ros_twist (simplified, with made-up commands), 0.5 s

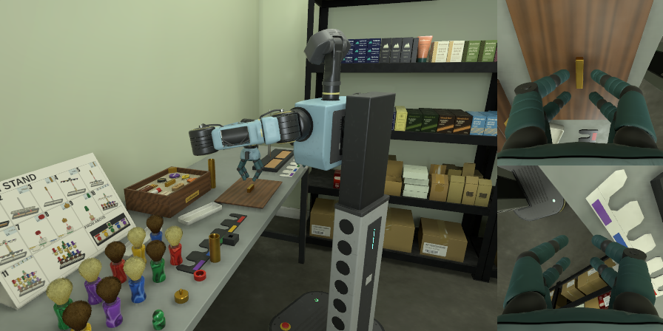R 320 -220 71, 0 0 -100, 97 -25 0, 30, tips 18 -23 131, 19 23 131, -19 23 131, -19 -23 131. L 351 123 76, -1 -1 -100, -90 -44 1, 27, tips 19 22 131, 19 -22 131, -19 -22 131, -19 22 131. Base. Camera -615 1063 553, 69 -66 -30, -70 -72 -1

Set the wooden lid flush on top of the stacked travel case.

right_twist: {linear: {x: 0.000, y: 0.000, z: 0.000}, angular: {x: 0.00, y: 0.00, z: 0.00}}
right_gripper: {position: 0.030}
right_thumb: {thumb_x: 0.000, thumb_y: 0.000, thumb_z: 0.000}
right_index: {index_x: 0.000, index_y: 0.000, index_z: 0.000}
right_middle: {middle_x: 0.000, middle_y: 0.000, middle_z: 0.000}
right_ring: {ring_x: 0.000, ring_y: 0.000, ring_z: 0.000}
left_twist: {linear: {x: 0.000, y: 0.002, z: -0.065}, angular: {x: 0.00, y: 0.00, z: 0.00}}
left_gripper: {position: 0.027}
left_thumb: {thumb_x: 0.000, thumb_y: 0.000, thumb_z: 0.000}
left_index: {index_x: 0.000, index_y: 0.000, index_z: 0.000}
left_middle: {middle_x: 0.000, middle_y: 0.000, middle_z: 0.000}
left_ring: {ring_x: 0.000, ring_y: 0.000, ring_z: 0.000}
cmd_vel: {linear: {x: 0.000, y: 0.000}, angular: {z: 0.000}}
